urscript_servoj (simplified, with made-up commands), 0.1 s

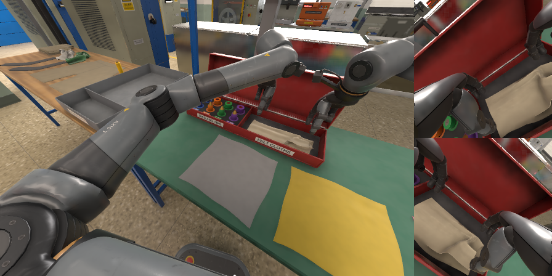R joints 88 80 -76 91 -91 80 -131, 577 -248 102, -26 8 -96, 92 -29 -27, 62, tips 17 7 124, 27 86 124, 6 87 124, -13 40 67. L joints 87 22 -58 71 69 -89 47, 640 -77 104, -27 7 -96, -92 28 28, 63, tips 17 -7 124, 27 -86 124, 6 -86 124, -13 -40 67. Torso joints 462. Base. Head 14 46. Camera 128 20 419, 68 17 -72, 25 -97 0
right: servoj([1.5418, 1.3986, -1.3189, 1.5927, -1.5897, 1.3972, -2.2922])
right: rq_move(89)
right: set_thumb([0.017, 0.007, 0.124])
right: set_index([0.027, 0.086, 0.124])
right: set_middle([0.006, 0.087, 0.124])
right: set_ring([-0.013, 0.040, 0.067])
left: servoj([1.5261, 0.3778, -1.0090, 1.2353, 1.2016, -1.5516, 0.8167])
left: rq_move(89)
left: set_thumb([0.017, -0.007, 0.124])
left: set_index([0.027, -0.086, 0.124])
left: set_middle([0.006, -0.086, 0.124])
left: set_ring([-0.013, -0.040, 0.067])
set_torso([0.462])
set_base([0.000, 0.000, 0.0000])
set_head([0.2491, 0.7981])

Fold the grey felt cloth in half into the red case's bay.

right: servoj([1.5467, 1.4056, -1.3156, 1.6040, -1.5948, 1.3993, -2.2862])
right: rq_move(88)
right: set_middle([0.006, 0.086, 0.124])
right: set_ring([-0.013, 0.040, 0.066])
left: servoj([1.5228, 0.3902, -1.0015, 1.2596, 1.2005, -1.5565, 0.8263])
left: rq_move(88)
left: set_index([0.027, -0.086, 0.125])
left: set_middle([0.006, -0.087, 0.125])
left: set_ring([-0.013, -0.041, 0.067])
